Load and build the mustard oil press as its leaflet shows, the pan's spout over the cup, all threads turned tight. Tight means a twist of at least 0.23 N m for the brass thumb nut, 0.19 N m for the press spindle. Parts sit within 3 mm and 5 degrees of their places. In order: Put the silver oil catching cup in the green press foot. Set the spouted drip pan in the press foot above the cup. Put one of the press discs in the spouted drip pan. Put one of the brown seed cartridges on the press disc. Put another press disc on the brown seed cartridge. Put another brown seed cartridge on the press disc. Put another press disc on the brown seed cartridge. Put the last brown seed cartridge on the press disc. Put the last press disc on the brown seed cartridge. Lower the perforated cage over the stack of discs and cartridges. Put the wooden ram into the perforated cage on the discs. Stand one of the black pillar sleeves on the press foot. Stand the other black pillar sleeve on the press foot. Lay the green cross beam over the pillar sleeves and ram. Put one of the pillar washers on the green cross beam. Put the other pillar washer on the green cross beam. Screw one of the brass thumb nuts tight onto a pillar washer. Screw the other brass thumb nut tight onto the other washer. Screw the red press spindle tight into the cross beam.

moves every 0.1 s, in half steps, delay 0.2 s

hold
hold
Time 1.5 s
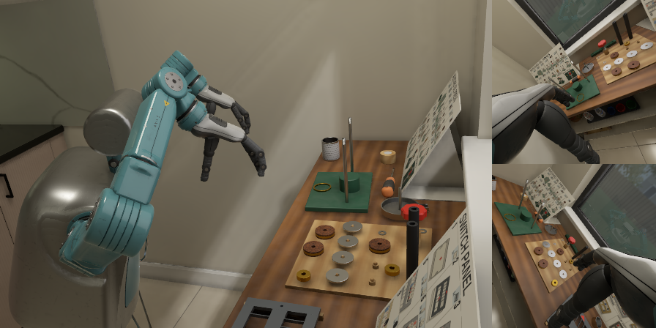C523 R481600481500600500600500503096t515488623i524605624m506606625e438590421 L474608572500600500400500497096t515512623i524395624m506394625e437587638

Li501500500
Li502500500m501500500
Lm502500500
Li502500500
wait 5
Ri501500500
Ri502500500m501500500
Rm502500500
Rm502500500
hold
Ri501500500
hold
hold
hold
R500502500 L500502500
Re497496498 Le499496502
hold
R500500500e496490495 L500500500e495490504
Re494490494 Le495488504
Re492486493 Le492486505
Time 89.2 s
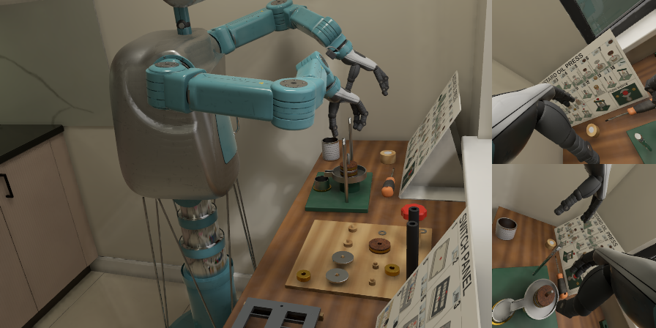C523 R558613570500600500591500541060t515509624i524584625m507584625e516568488 L581604610500600500400500503096t515512623i524395624m506394625e527545678

R474496393
R475510391e426498410
R475518391e418498415
R474524393e413500424
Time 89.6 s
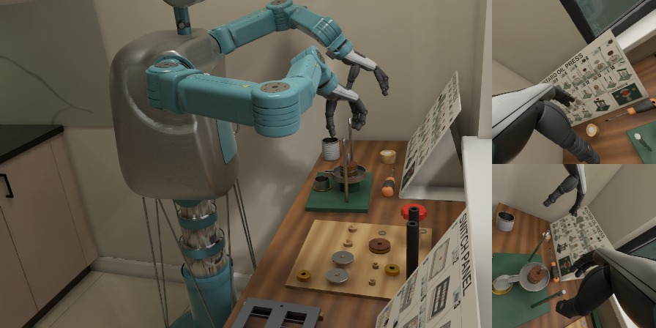C523 R553610549500600500591499541060t515509624i524584625m507584625e503566471 L581604610500600500400500503096t515512623i524395624m506394625e527545678

R472526392e406502431
R474524393e402498438
R474524393e399494446
R474526393
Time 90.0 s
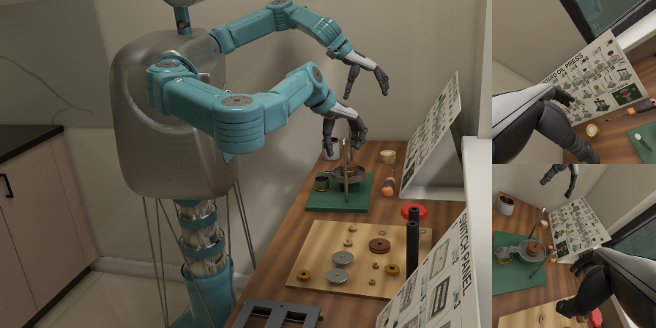C523 R547615527500600500591500542060t515509624i524584625m507584625e484566456 L581604610500600500400500503096t515512623i524395624m506394625e527545678

R476530394
R476538397
R478550402
R479564412
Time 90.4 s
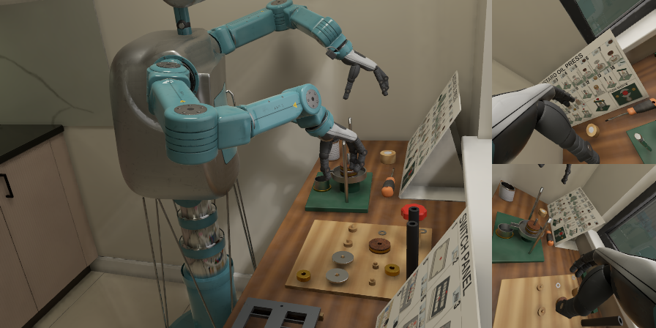C523 R542620508500600500591500542060t515509624i524584625m507584625e469565450 L581604610500600500400500503096t515512623i524395624m506394625e527545678

R482582426
R486594442
R491600462
R495596478
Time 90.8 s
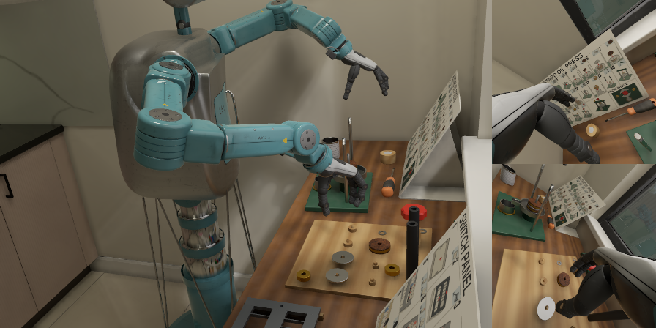C523 R538638489500600500591500542060t515509624i524584625m507584625e456566447 L581604610500600500400500503096t515512623i524395624m506394625e527545678

R496578491
R498556496
R500530500
hold
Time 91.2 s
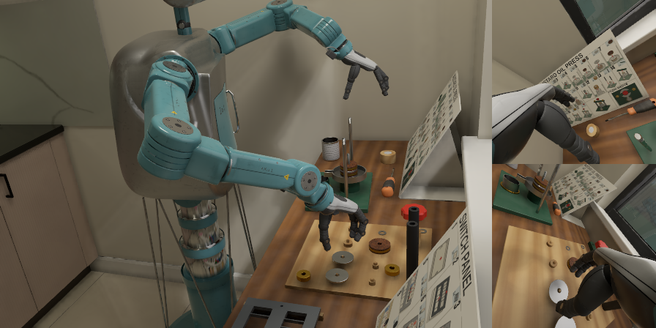C523 R537653486500600500591500542060t515509624i524584625m507584625e458570448 L581604610500600500400500503096t515512623i524395624m506394625e527545678

hold
hold
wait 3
R503518499t500503500i500499500m500499500
R503534499t500508500i499496500m499497500
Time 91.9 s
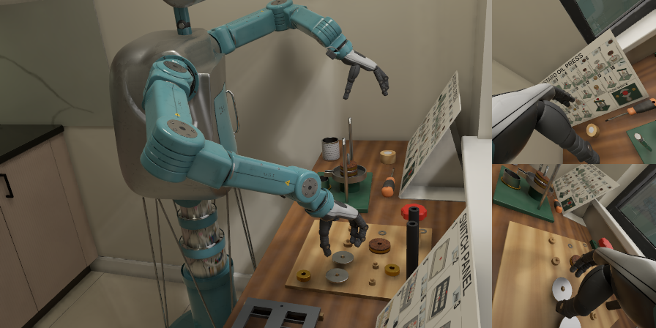C523 R537655486500600500591500541060t515509624i524584625m507584625e459571448 L581604610500600500400500503096t515512623i524395624m506394625e527545678

R502536501t500503500i500499500m500499500
R499526502t500508500i500496500m500496500e514506504
R499514502t500498500i500499500m500499500
hold
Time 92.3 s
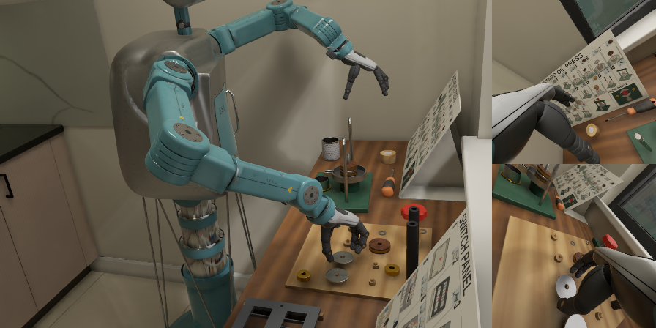C523 R537661486500600500591500541053t515514624i524582625m506582625e462574449 L581604610500600500400500503096t515512623i524395624m506394625e527545678

R500502500i500501500
hold
hold
Rt500505500i500495500m500495500
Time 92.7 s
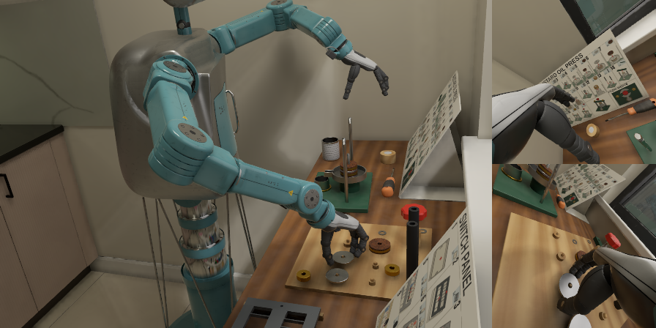C523 R537662486500600500591500541053t515513624i524581625m506581625e462574449 L581604610500600500400500503096t515512623i524395624m506394625e527545678

hold
Rt500505500i500495500m500495500
Rt500504500i500495500m500495500
Rt500501500i500499500m500499500
Rt500506500i500498500m500498500
Rt501511499i499497500m500497499
R501498498t501513498i499495499m500495498
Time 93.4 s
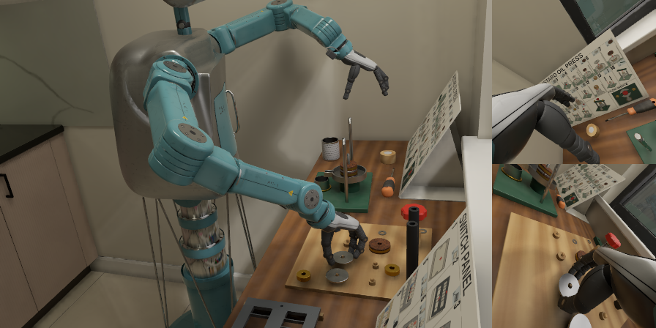C523 R537662486500600500591500541046t515516624i524576625m506576625e462574449 L581604610500600500400500503096t515512623i524395624m506394625e527545678

R500488500t501513498i499493499m500493498
R500474500
R501460503
R499450506
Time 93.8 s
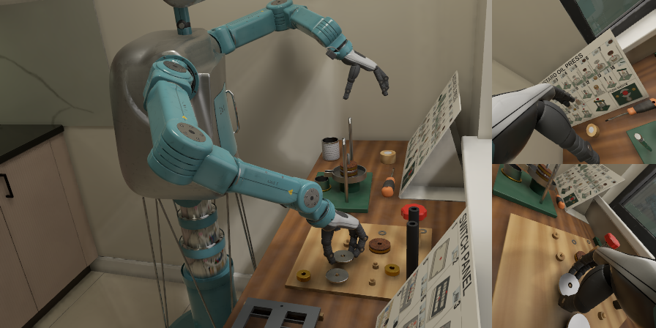C523 R537661486500600500591500541043t515518624i524576625m506576625e462573449 L581604610500600500400500503096t515512623i524395624m506394625e527545678

R495448532
R490452559
R483460586
R481464601
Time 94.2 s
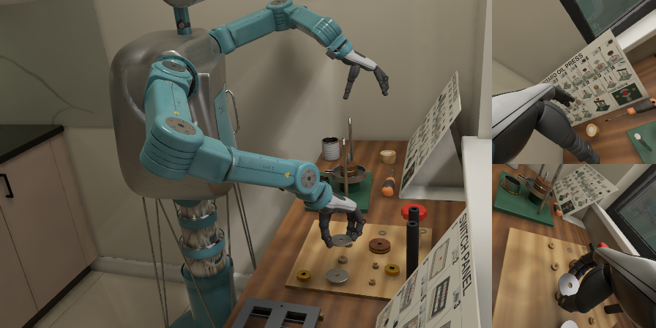C523 R537651491500600500591500541043t515518624i524576625m506576625e459570448 L581604610500600500400500503096t515512623i524395624m506394625e527545678

R480468607
R480470610
R480472610e559526519
R480472610e571526526
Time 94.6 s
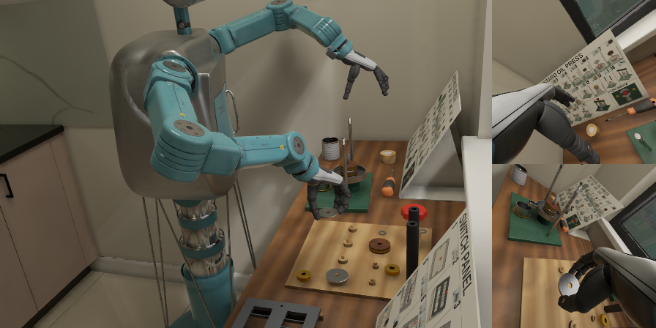C523 R532643514500600500591500541043t515518624i524576625m506576625e466574450 L581604610500600500400500503096t515512623i524395624m506394625e527545678

R485472610
R491472611
R501472610
R515472610
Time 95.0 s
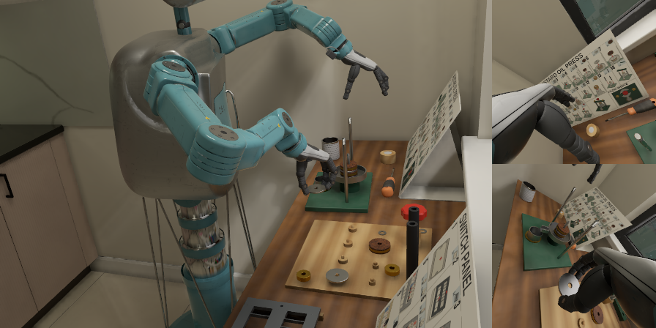C523 R529637537500600500591500541043t515518624i524576625m506576625e482580458 L581604610500600500400500503096t515512623i524395624m506394625e527545678

R533472604
R552472595e587504588
R571476580e575490581
R584480570
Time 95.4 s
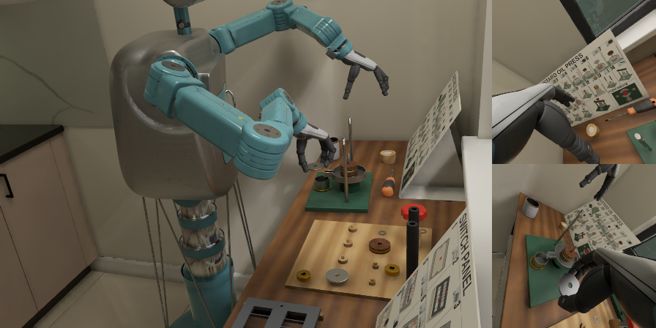C523 R536631558500600500591500541043t515518624i524576625m506576625e502585475 L581604610500600500400500503096t515512623i524395624m506394625e527545678

R589488561501498498500
R584496554
R560514536
R534524518
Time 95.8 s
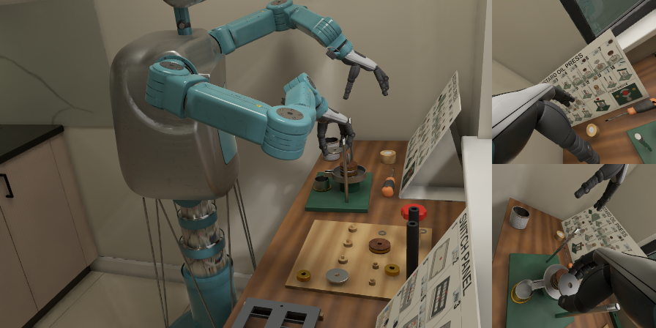C523 R553629571499600500591501542043t515518624i524576625m506576625e513583490 L581604610500600500400500503096t515512623i524395624m506394625e527545678

R513520506
R504508500
hold
hold
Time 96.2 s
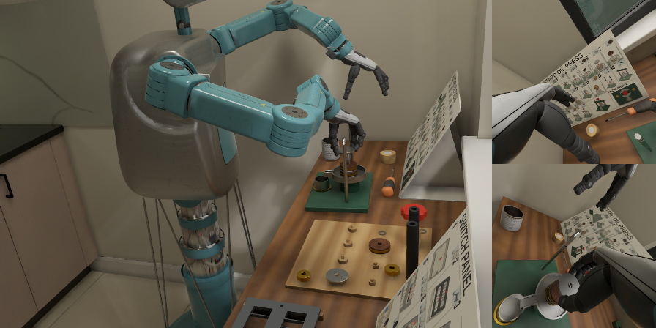C523 R558632574500600500591500542043t515518624i524576625m506576625e514585493 L581604610500600500400500503096t515512623i524395624m506394625e527545678

Rt499512498
hold
hold
R503504499
R504508500
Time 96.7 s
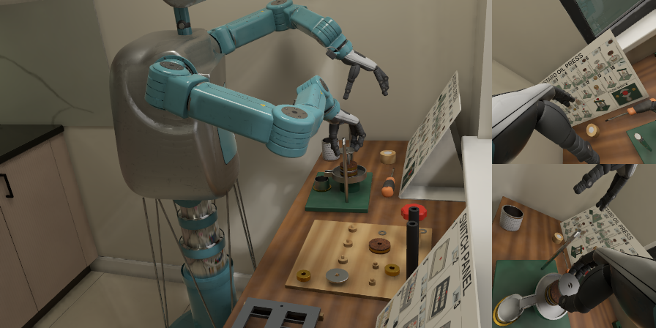C523 R558632574500600500591500542043t515518624i524576625m506576625e514585493 L581604610500600500400500503096t515512623i524395624m506394625e527545678

R505510499
R505508499
R505506499
R503506499
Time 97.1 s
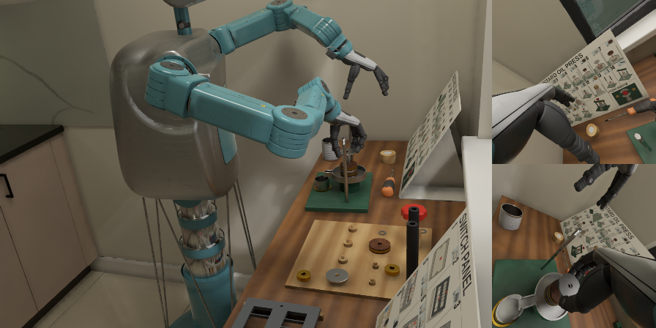C523 R559634574500600500591500542043t514518624i524576625m506576625e514586493 L581604610500600500400500503096t515512623i524395624m506394625e527545678

R500510500t502512498
R497514501
R497524501
R499530502e496508502
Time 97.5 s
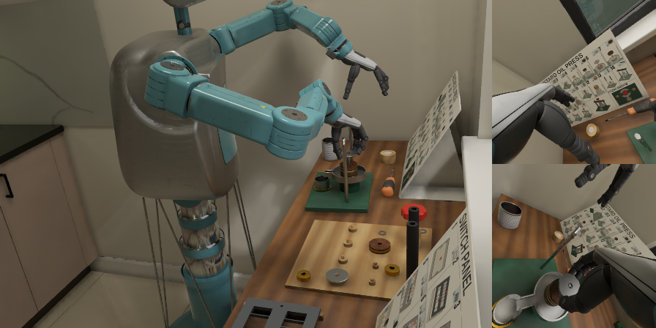C523 R559636574500600500591500542043t514518624i524576625m506576625e513587493 L581604610500600500400500503096t515512623i524395624m506394625e527545678

R500528500
R500520500
R500512500
hold
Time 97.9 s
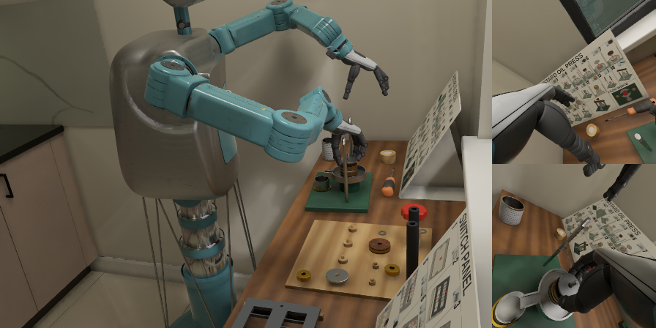C523 R559641574500600500591500542043t515518624i524576625m506576625e513588494 L581604610500600500400500503096t515512623i524395624m506394625e527545678

hold
R500502500t500509498i499495499m500495499
Rt500503500i500498500m500498500
Rt500499500i500501500m500501500
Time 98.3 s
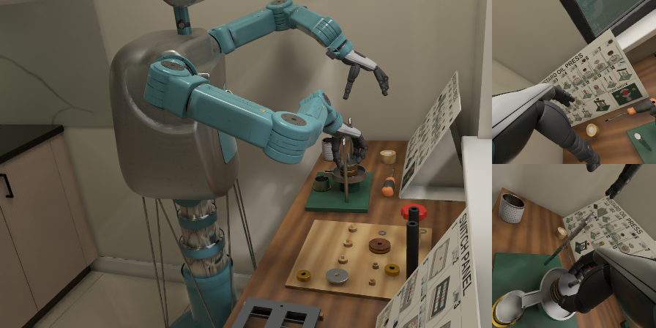C523 R559642574500600500591500542043t515518624i524575625m506576625e512589494 L581604610500600500400500503096t515512623i524395624m506394625e527545678

R500496500t500499500i500502500
R500480500t500499500i500502500m500502500
R500460500t500498500i500503500m500503500
R500444500t500494500i500505500m500506500
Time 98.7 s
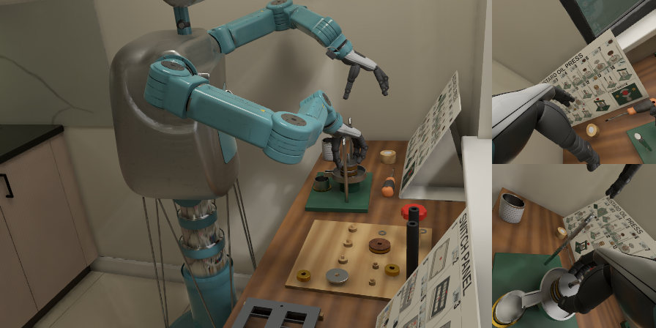C523 R559642574500600500591500542046t515516624i524577625m506577625e512589494 L581604610500600500400500503096t515512623i524395624m506394625e527545678

R501442498t500494500i500506500m500506500
R511456490500498500500
R521478480500496500500
R542498462500492500500i500501500
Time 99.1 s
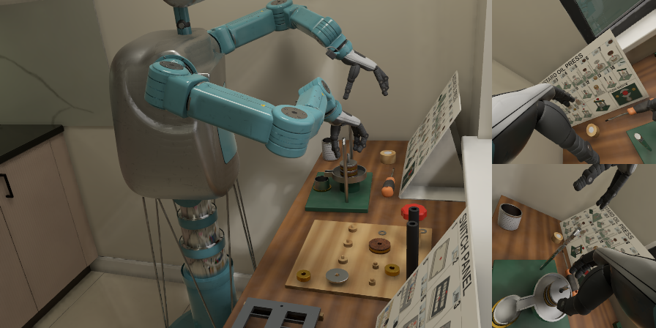C523 R559631574500600500591500542057t515511624i524582625m506583625e514584493 L581604610500600500400500503096t515512623i524395624m506394625e527545678

R559510445500488500500
R570518430500486500500e490486470
R570524423500488500500
R558528416500488500500
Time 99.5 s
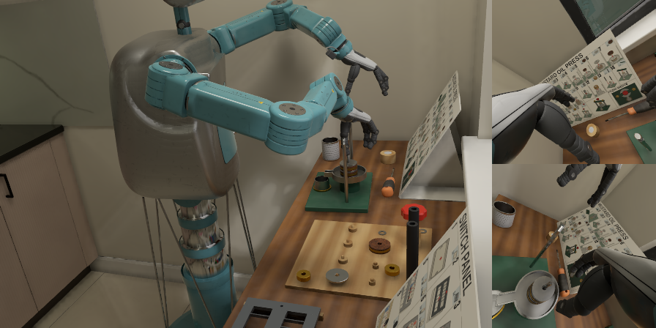C523 R567630566500600500588500547059t515510624i524584625m506584625e513582489 L581604610500600500400500503096t515512623i524395624m506394625e527545678

R543532409500488500500
R522534401500486500500
R503534399500486500500
R486534400501484498500
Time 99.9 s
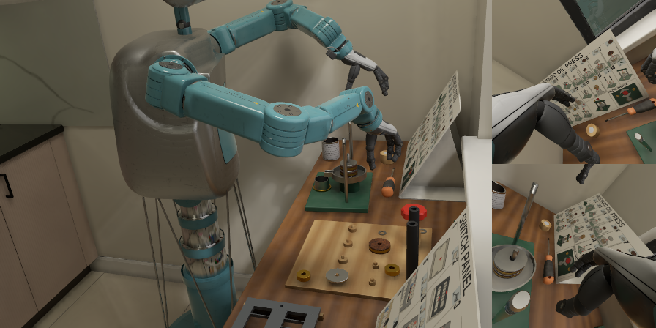C523 R580637547500600500583500556060t515510624i524584625m506584625e508581481 L581604610500600500400500503096t515512623i524395624m506394625e527545678

R473534402500484500500e453500446
R465532404500486500500
R459532405500486500500
R454534406500486500500
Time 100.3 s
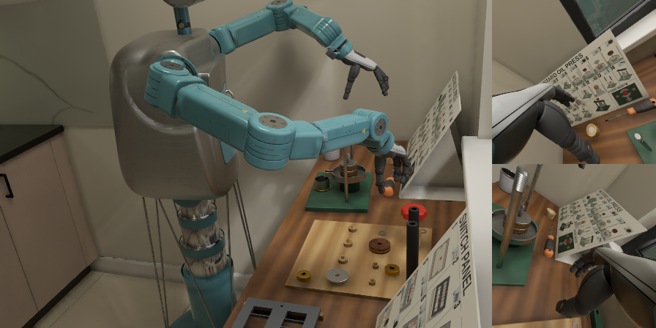C523 R577643529500600500577500564060t515510624i524584625m506584625e501582472 L581604610500600500400500503096t515512623i524395624m506394625e527545678

R454532406500484500500
R455532412499486502500
R460532420499490502500
R469530439500494500500
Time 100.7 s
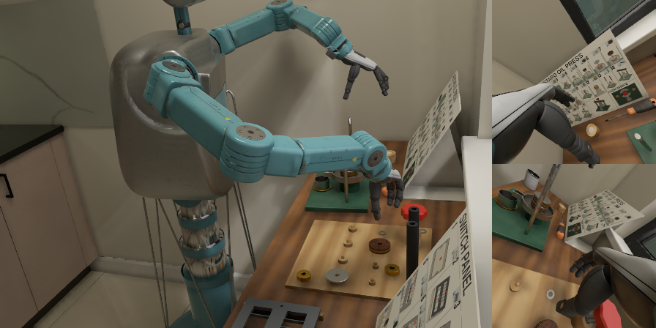C523 R568649509500600501570499571060t515510624i524584625m506584625e489583463 L581604610500600500400500503096t515512623i524395624m506394625e527545678

R480524460
R491514480
hold
hold
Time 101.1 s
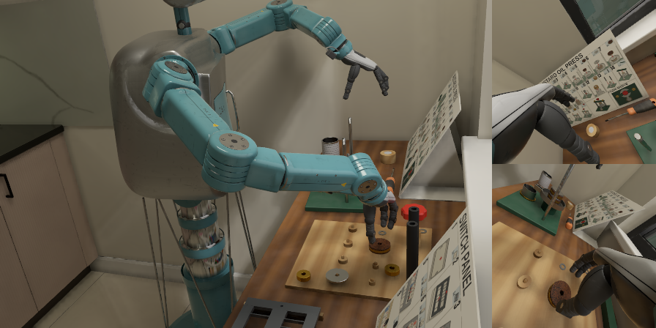C523 R561655496500600501566499575060t515510624i524584625m506584625e482585459 L581604610500600500400500503096t515512623i524395624m506394625e527545678

hold
hold
R499518502t500502500i500499500m500499500
R501534503t501506500i500497500m500498500
R501536503t500503500i500498500
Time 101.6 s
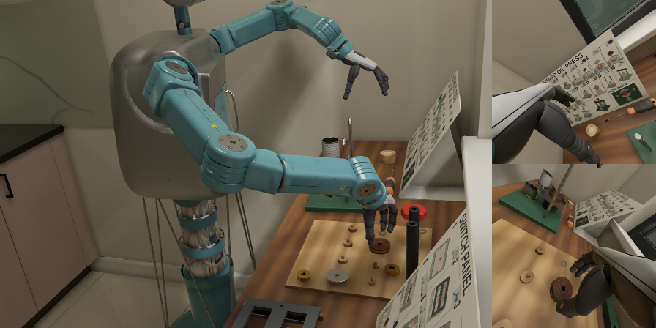C523 R561656495500600501566499575060t515510624i524584625m506584625e482585459 L581604610500600500400500503096t515512623i524395624m506394625e527545678

R500526500t500503500e508506507
R498514499t500499500i500499500m500498500
R500504500
Rm500499500
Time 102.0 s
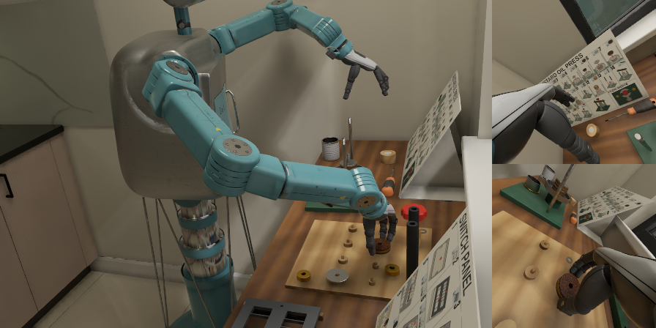C523 R561663495500600501566500575054t515513624i524582625m506582625e483587461 L581604610500600500400500503096t515512623i524395624m506394625e527545678

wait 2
Rt500505500i500495500m500495500
hold
Ri500495500m500495500
Rt500504500i500495500m500495500
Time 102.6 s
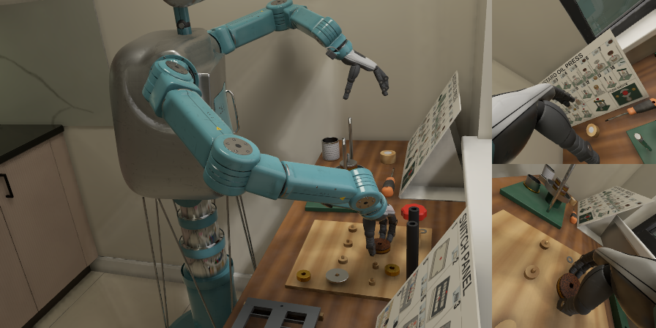C523 R561663495500600501566500575048t515515624i524578625m506578625e483587461 L581604610500600500400500503096t515512623i524395624m506394625e527545678

Rt500499500i500495500m501500500
R500502500500498500500t500501500i500499500m500499500
Rt500507499i499498499m500498499
R500500500t501514498i499496499m499494498
R500488500t501518497i499493499m500493498
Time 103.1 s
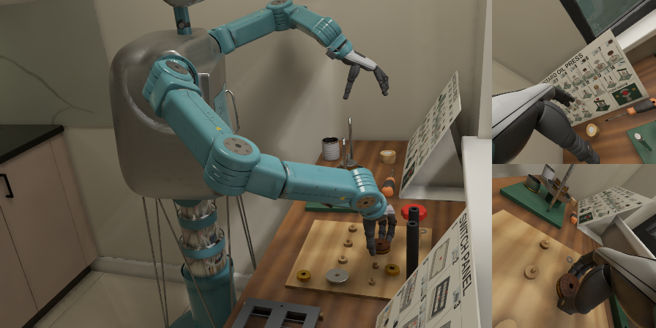C523 R561663496500600501566500575046t515514624i524574626m507576625e483587461 L581604610500600500400500503096t515512623i524395624m506394625e527545678

R502476501500502500500
R503468507i499491499m500492499
R504466516500502500500m500491498
R507464542500502500500
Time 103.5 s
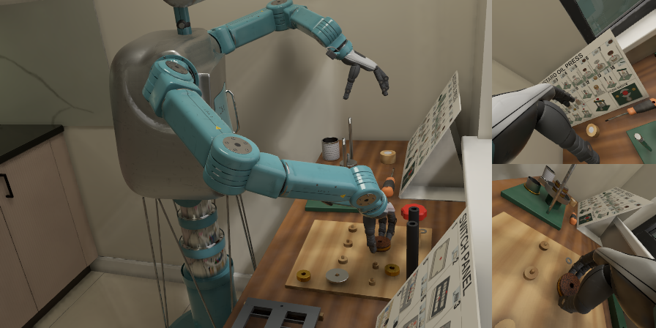C523 R561660496500600500566500575043t515517624i524575625m506575625e483585460 L581604610500600500400500503096t515512623i524395624m506394625e527545678

R514460565500504500500
R516460585500508500500
R518460593500512500500
R521458597500512500500
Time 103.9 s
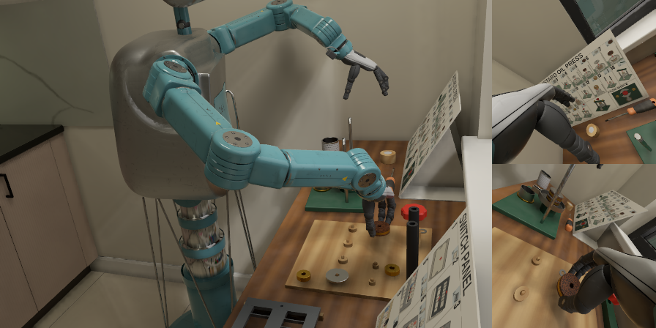C523 R563652505500600500568500573043t515517624i524574626m507575625e486583461 L581604610500600500400500503096t515512623i524395624m506394625e527545678

R521458597500510500500e547490531
R520460599500508500500e551490536
R520462599500508500500e551494543
R520462599502510501500e551498547
